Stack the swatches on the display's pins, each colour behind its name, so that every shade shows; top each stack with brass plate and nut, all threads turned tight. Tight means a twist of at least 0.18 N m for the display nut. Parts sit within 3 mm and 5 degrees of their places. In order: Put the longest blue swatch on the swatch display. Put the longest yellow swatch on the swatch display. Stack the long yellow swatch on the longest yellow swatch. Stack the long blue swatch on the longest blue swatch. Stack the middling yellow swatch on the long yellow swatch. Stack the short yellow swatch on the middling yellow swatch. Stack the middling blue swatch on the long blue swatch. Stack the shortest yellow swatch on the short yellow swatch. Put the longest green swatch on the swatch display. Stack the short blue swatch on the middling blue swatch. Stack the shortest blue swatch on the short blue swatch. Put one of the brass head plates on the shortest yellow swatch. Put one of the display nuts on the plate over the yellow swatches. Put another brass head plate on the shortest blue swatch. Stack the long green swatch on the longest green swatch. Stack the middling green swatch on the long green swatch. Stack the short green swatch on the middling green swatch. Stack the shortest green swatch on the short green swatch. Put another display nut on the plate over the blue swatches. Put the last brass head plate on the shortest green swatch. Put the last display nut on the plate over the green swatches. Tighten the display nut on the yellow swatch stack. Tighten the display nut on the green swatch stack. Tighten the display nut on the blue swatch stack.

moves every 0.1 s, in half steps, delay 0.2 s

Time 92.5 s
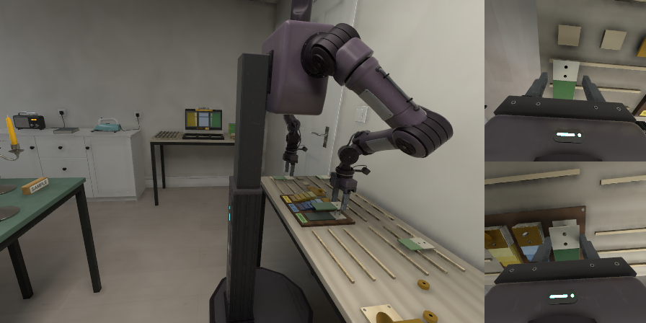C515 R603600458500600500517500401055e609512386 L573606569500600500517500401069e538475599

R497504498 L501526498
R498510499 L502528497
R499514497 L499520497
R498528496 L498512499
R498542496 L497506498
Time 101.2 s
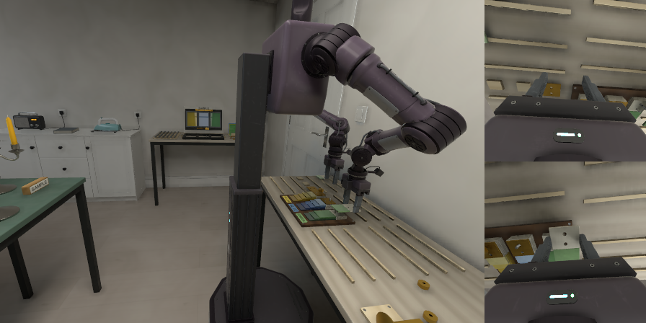C515 R610598454500600500517500401055e609509382 L620597527500600500517500401069e578497580

R488506504 L524498606e481478519
L525498604e486482515
L524500606e494486510
L524504603
L523510596
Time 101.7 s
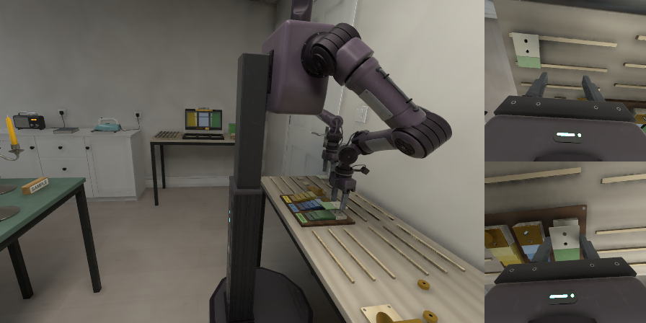C515 R602600459500600500517500401055e608513387 L627597557500600499517499401069e571490588

R499500497 L515530568
L508544533
L499532509
hold
L497498498
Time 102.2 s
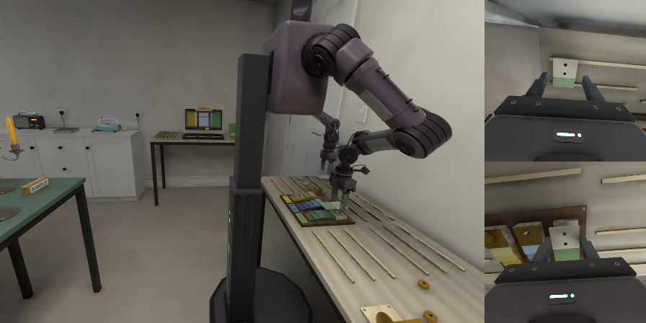C515 R603600459500600500517500401055e608513386 L633604579500600499517499401069e572491587

hold
hold
hold
R501500498 L499498495
R500500496 L500498493
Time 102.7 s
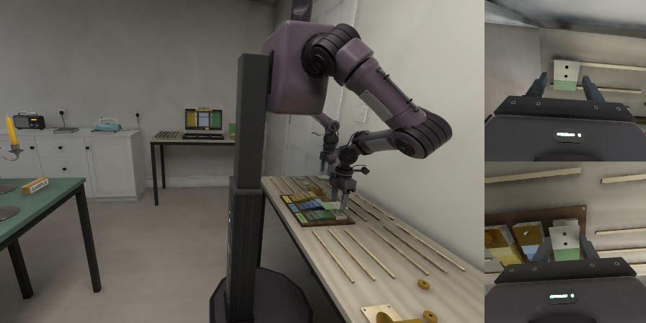C515 R603600459500600500517500401055e608513386 L633605580500600500517500401069e573492586

hold
hold
hold
R498500499 L499512497
R499504497 L499526497
R499508497 L499526497
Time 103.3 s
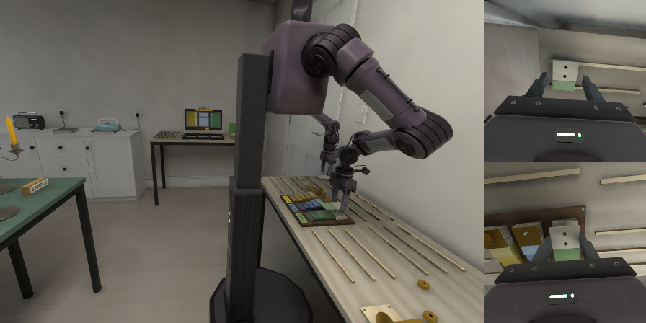C515 R603600458500600500517500401055e608513386 L633606579500600500517500401069e573492586

R499512497 L500518500
R498522499 L499510497
R498530499e500502504 L498506496
R499526497
R499518497
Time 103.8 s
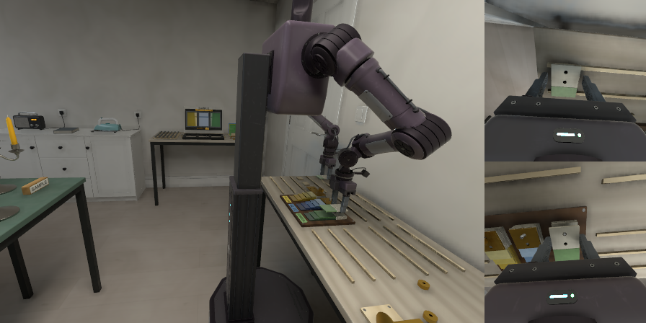C515 R603603458500600500517500401055e608514386 L633612579500600500517500401069e575495583

R499510497
hold
R498500499500500500514 L498496499500500500475
hold
hold
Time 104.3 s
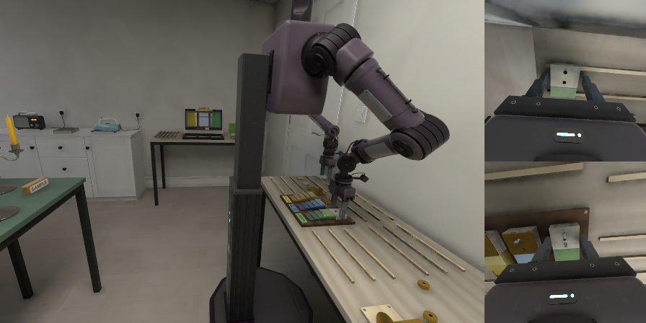C515 R603608458500600500517500401055e607514387 L633612579500600500517500401069e575495583

hold
hold
hold
hold
hold
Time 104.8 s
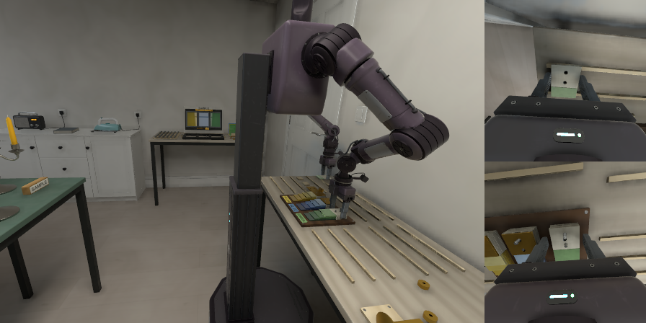C515 R603608458500600500517500401069e607514387 L633612579500600500517500401055e575495583

R499494497 L498494499500500500490
R499472497 L498470499
R500448493 L497442493
R502440471 L492432471
R502446443 L485438444e490474517
R507468415 L478462416e499486506
R509490398 L474486397
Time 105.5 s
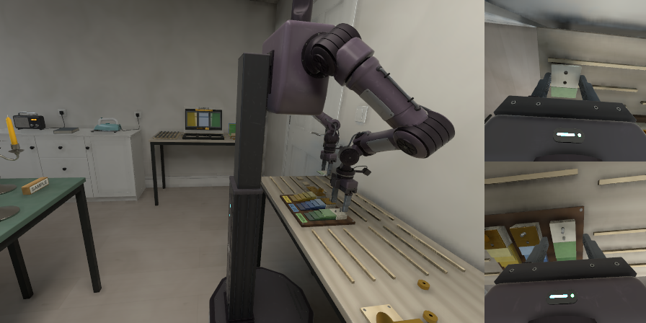C515 R603598456500600500517500401069e608511383 L632602577500600499517499401055e571490587

R509500393 L472500389
R510500396500500500473 L473500390
R509500398e457434425 L471500393
R509500398 L471500393
R510500396 L471502393
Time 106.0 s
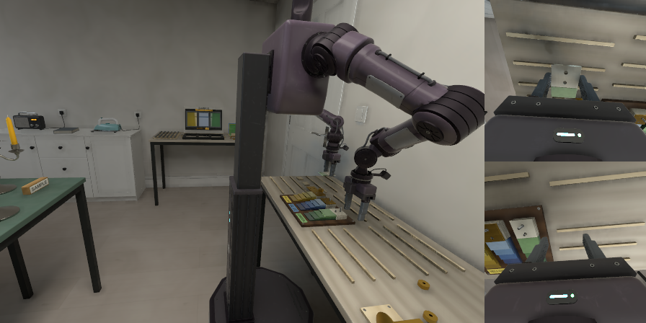C515 R606594430500600500517500401069e599498360 L626598550500600500517500401055e572491586

R508498395 L472500392e538528460
R510498396 L472500392e541528455
R507500396 L474500393e541532448
R507500396 L473500394e538534441
R509498398 L472500396e538532434
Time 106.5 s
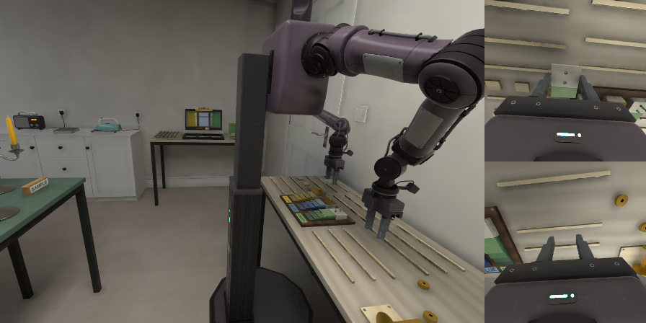C515 R609594401500600500517500401042e585480345 L618598520500600500517500401055e580499577

R509498398 L471500393
R509500398 L471500393
R509500398 L470500395
R509500400 L472500396
R508512406 L473500394
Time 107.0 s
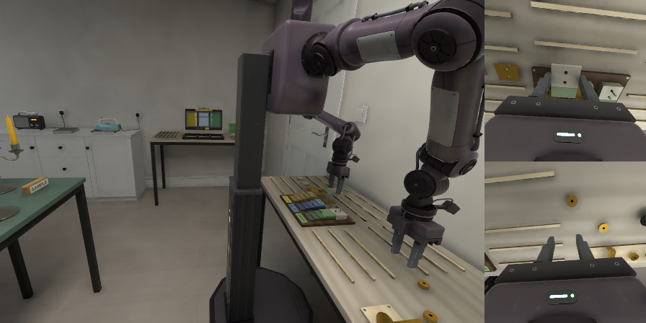C515 R611595372500600500517500401042e575467340 L611598490500600500517500401055e590508559

R507530420 L471500398e519516404
R501544452 L476500413
R499548483 L482500433
R498530499 L488504467
R498508503 L494504494
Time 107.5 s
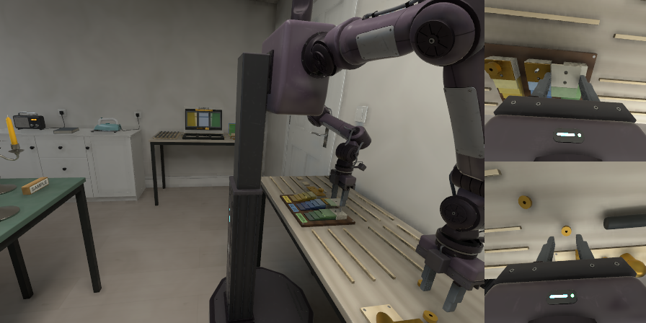C515 R613601349500600500517500401042e574467340 L604598462500600500517500401055e594514535

L498502503
hold
L499500502
hold
hold
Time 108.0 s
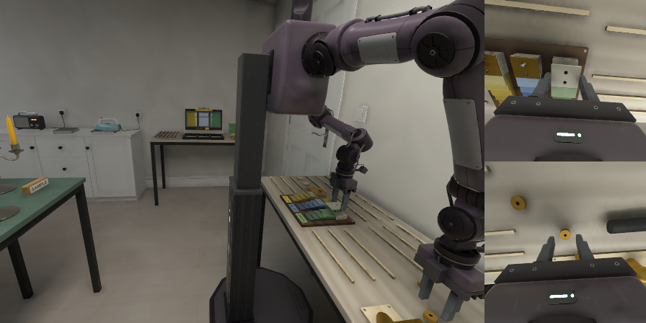C515 R613605349500600500517500401042e576470341 L603599458500600500517500401055e594515530

hold
L497498505
R497496505
hold
hold
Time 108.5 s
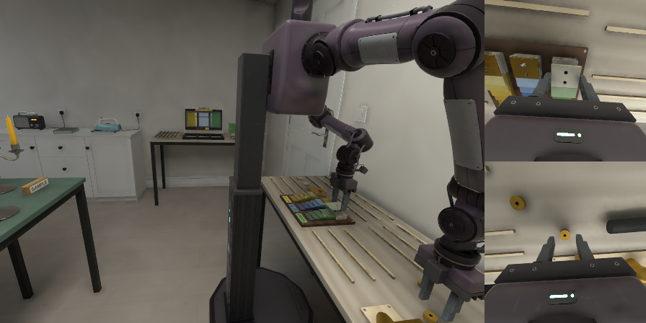C515 R614605349500600500517500401042e576470341 L603600458500600500517500401055e594515531

hold
R497516501 L498502503
R496534500 L498506503
R497534501 L499510502
R497524501 L499512502
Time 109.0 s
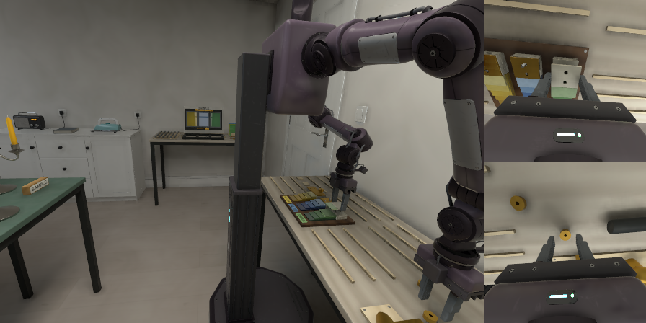C515 R613606349500600500517500401042e577471341 L603600458500600500517500401055e594515531

R496514502 L499518502
R497506501 L498522503
R499502502 L496520502
L497514501
L497508501
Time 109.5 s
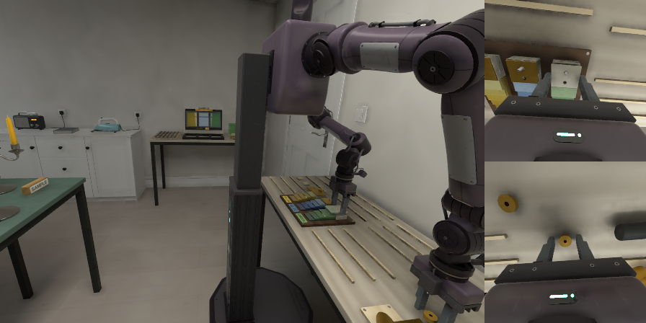C515 R613613349500600500517500401042e579476342 L603604459500600500517500401055e593516531

hold
R499498502500500500471 L497500501500500500514
hold
hold
hold
